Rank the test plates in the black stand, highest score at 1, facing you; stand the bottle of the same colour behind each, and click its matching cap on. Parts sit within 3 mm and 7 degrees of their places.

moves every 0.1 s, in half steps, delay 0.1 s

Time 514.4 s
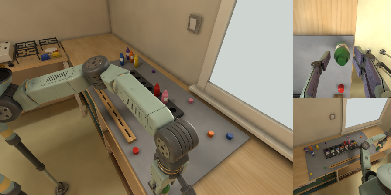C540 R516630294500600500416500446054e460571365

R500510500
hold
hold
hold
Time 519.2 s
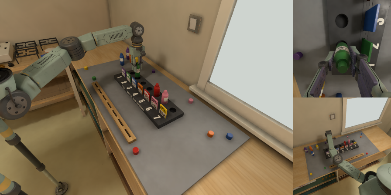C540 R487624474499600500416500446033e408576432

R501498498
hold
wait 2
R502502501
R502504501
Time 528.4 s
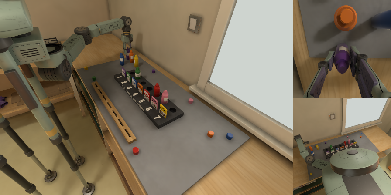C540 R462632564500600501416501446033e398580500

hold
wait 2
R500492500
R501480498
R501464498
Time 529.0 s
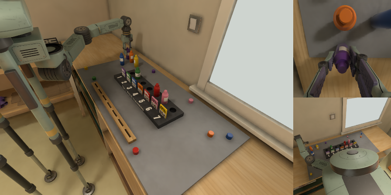C540 R462631564500600500416500446033e398580500

R501450498
R502422494
R503400484
R507392465
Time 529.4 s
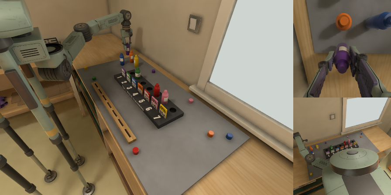C540 R462616563500600500416501446033e400572498

R511404447
R517440421
R522478400
R523508390
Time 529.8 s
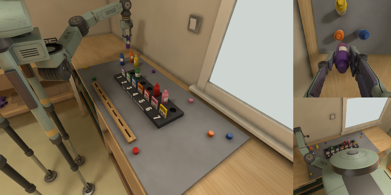C540 R465602547500600501416501446033e394564497

R524522386
R523526390
R524528386
R524528388
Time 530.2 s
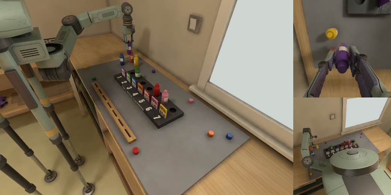C540 R470607524500600501416501446033e386564497

R523528390
R524530386
R524532388
R521540402
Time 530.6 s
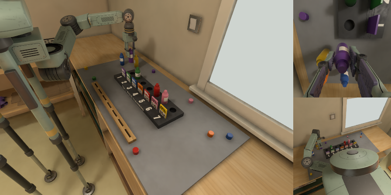C540 R475613501500600501416501446033e385565497

R518548418
R510550451
R505544477
R502528494
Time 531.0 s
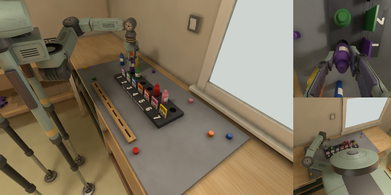C540 R477622490500600501416500446033e387567497

hold
hold
hold
R500502500
R502506501
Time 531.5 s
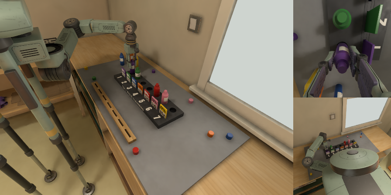C540 R477624489500600500416500446033e387568498

R502508501
R500512500
R498518499
R500522500
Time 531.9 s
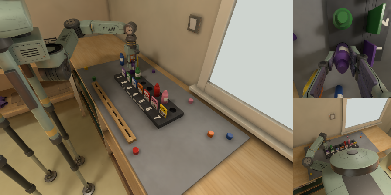C540 R477627489500600500416500446033e388570498

R500520500
R500516500
R500510500
hold
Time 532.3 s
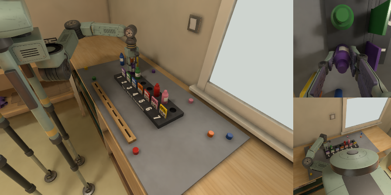C540 R477631489500600500416500446033e387571499

hold
R500500500500500500519
hold
hold
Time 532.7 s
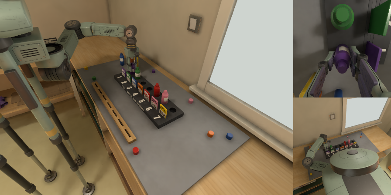C540 R478631489500600500416500446039e388571499

hold
hold
hold
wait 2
R500466500
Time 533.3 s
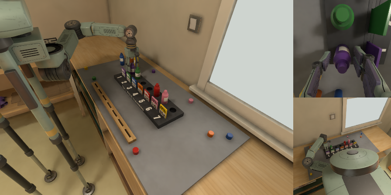C540 R478631489500600500416500446052e388571499

R499434502
R491432514
R481456534
R467472563
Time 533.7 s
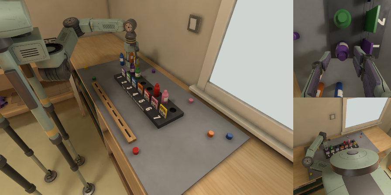C540 R476620491500600500416501446052e386566497

R454478584
R447484592
R445488598
R447490599
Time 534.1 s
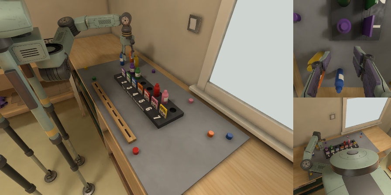C540 R467615508500600500416500446052e377567497

R448490595
R450492591
R455498582
R466506560
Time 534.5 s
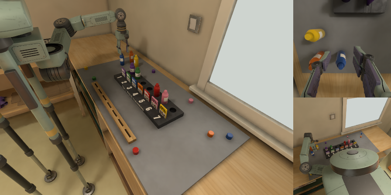C540 R456613528500600500416500446052e373569496

R479512539
R489510522
hold
hold
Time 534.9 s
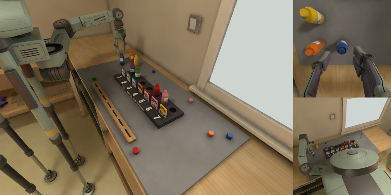C540 R452615535500600500416500446052e372570496

hold
hold
R501524498
R501548498
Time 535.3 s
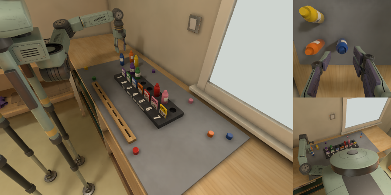C540 R452615535500600500416500446052e372571497

R500564500
R500562500
R500556500
R500540500500500500478
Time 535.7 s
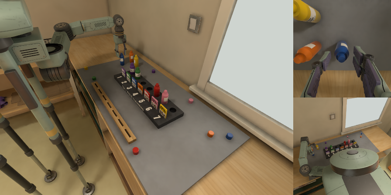C540 R452628535500600500416500446052e370577498

R500524500
R500510500
hold
hold
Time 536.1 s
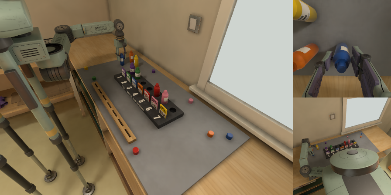C540 R452633535500600500416500446036e370578498

hold
hold
R500500500500500500494
hold
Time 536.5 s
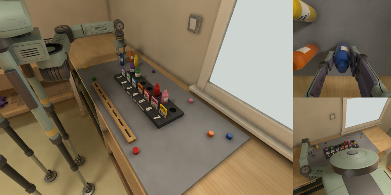C540 R452633535500600500416500446034e370578498

hold
R500490500
R501478498
R501464498
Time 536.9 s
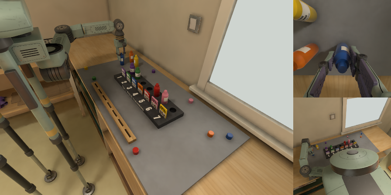C540 R452631535500600500416500446033e370577498

R503450499
R504424493
R509402484
R519396466
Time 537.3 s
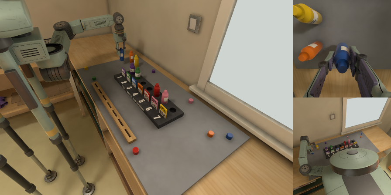C540 R453616533500600500416500446033e372570496

R531406449
R542434427
R552460412
R557482403
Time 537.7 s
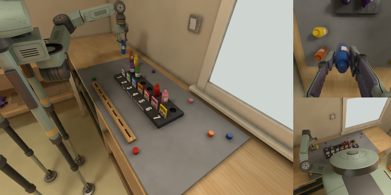C540 R461601520500600501416500446033e377562495

R560490399
R560494399
R559496401
R559496401
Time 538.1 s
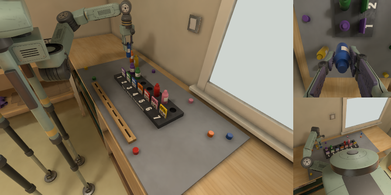C540 R473600499500600501416500446033e385558494

R557496401
R558494399
R560496398
R559502401e575508495
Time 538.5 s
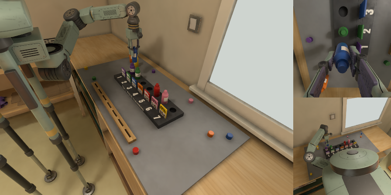C540 R486599478500600501416500446033e398554492

R556514405e577518497
R547544419
R538572434
R524588459
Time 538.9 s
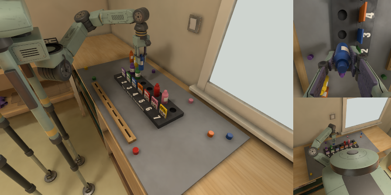C540 R496607460500600501416500446033e412558492

R514592477
R505576491
R501556498
R500526500
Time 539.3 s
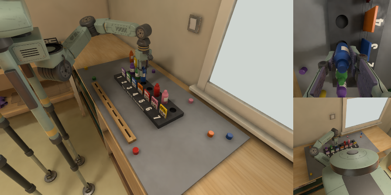C540 R498623457500600500416500446033e415565493

R499508502
hold
hold
R502502501
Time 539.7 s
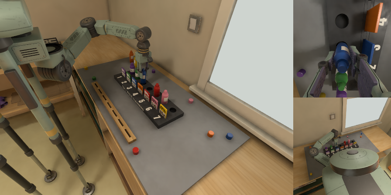C540 R498624457500600500416500446033e415566494

R504504501
R502508501
R500512500
R500518500
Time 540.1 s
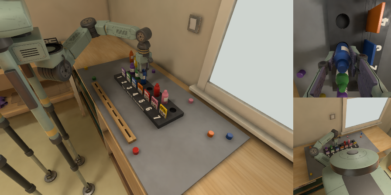C540 R498626458500600500416500446033e415566494

R500522500
R500522500
R500516500
R500508500
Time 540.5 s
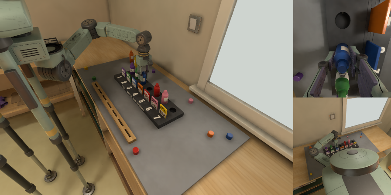C540 R498630458500600500416500446033e415569494

hold
hold
R500500500500500500519
hold
hold
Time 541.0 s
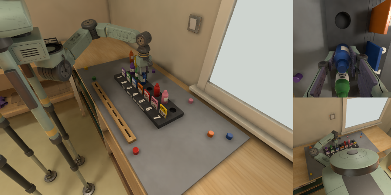C540 R498631458500600500416500446034e415569494

hold
hold
hold
hold
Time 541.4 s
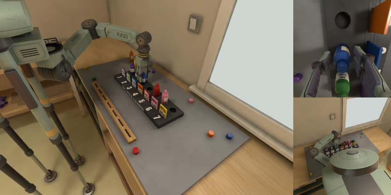C540 R498631458500600500416500446052e415569494

hold
R500466500
R500432500
R498424506
R494440517
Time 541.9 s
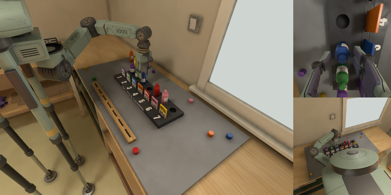C540 R498620458500600500416500446052e415564493

R485452546
R477456577
R471470598
R469490603
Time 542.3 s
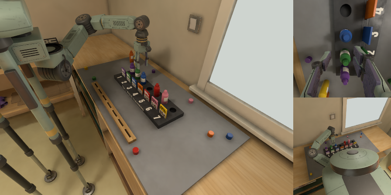C540 R494611472500600500416500446052e407562494

R468502607
R468502607
R468502605
R468504607
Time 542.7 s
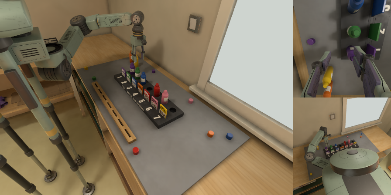C540 R487611494500600500416500446052e398565497

R469504608
R471502604
R468502605
R468502607
